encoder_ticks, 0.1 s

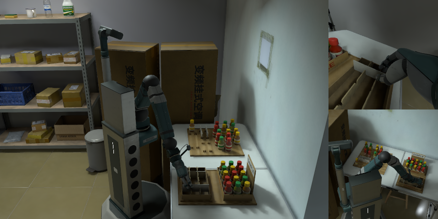R joints 103 31 116 -17 36, -42 -586 78, 28 -36 -89, -66 -75 10, 18, tips 15 30 124, 21 64 125, 4 63 125. Torso joints 468. Base. Camera -917 -1459 1063, 58 71 -41, 77 -64 -2
3220,2399,3373,1860,2458,18,15,30,124,21,64,125,4,63,125,468,0,0,2048

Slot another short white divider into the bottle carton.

3205,2410,3361,1851,2485,18,15,30,124,21,63,125,5,63,125,468,0,0,2048
